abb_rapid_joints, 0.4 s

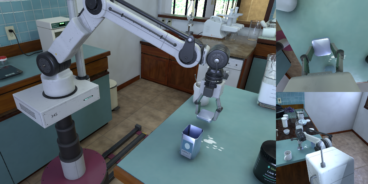R joints -13 47 112 0 90 -78, 821 178 1034, 0 0 -100, 100 1 0, 61. Torso joints 361. Camera 1018 -539 1516, -54 69 -48, 79 61 0
MoveAbsJ [-12.6,47.4,112.1,0.3,90.2,-77.9], vmax, fine, tool0;
g_MoveTo 61.0;
Set_torso [360.9];

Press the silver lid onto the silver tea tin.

MoveAbsJ [-8.2,43.2,103.4,0.3,90.1,-82.2], vmax, fine, tool0;
g_MoveTo 52.0;
